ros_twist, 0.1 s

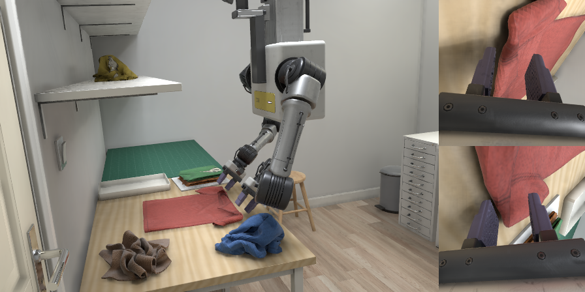R 208 -234 44, 69 -1 -72, 72 0 69, 40. L 208 48 44, 69 0 -72, 72 -1 69, 40. Base. Camera 601 1295 576, -24 -95 -22, -96 26 -6

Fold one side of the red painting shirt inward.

right_twist: {linear: {x: -0.065, y: 0.000, z: 0.045}, angular: {x: 0.03, y: 0.14, z: 0.00}}
right_gripper: {position: 0.043}
left_twist: {linear: {x: -0.073, y: 0.003, z: 0.046}, angular: {x: 0.03, y: 0.14, z: 0.00}}
left_gripper: {position: 0.043}
cmd_vel: {linear: {x: 0.000, y: 0.000}, angular: {z: 0.00}}
